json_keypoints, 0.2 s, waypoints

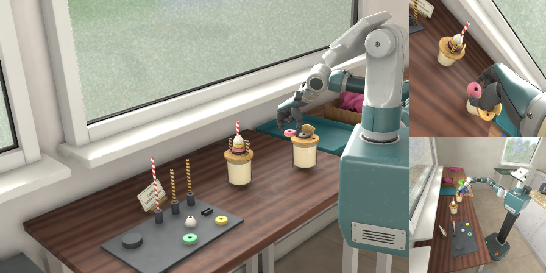R 386 -544 187, -2 -7 -100, 97 -26 0, 23, tips 15 19 124, 15 72 125, 6 44 72, -9 41 64, -21 39 58. Base. Camera -36 1010 816, 40 -84 -37, -91 -41 -6
{"arm": {"points": [388.6, -534.9, 306.6, 365.3, -538.0, 186.9, 407.2, -549.2, 186.9], "thumb": [15.2, 19.2, 124.0], "index": [15.0, 71.7, 125.0], "middle": [6.4, 43.6, 72.2], "ring": [-9.5, 40.8, 64.0], "little": [-21.2, 39.3, 57.8]}, "base": [0.0, 0.0, 0.000]}

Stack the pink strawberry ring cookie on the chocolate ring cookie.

{"arm": {"points": [375.7, -594.9, 295.7, 353.8, -599.9, 176.1, 393.5, -608.1, 176.0], "thumb": [15.2, 21.2, 123.8], "index": [15.1, 69.7, 124.7], "middle": [6.3, 43.6, 72.1], "ring": [-9.5, 40.9, 64.0], "little": [-20.6, 39.3, 58.2]}, "base": [-0.3, -0.4, 0.000]}
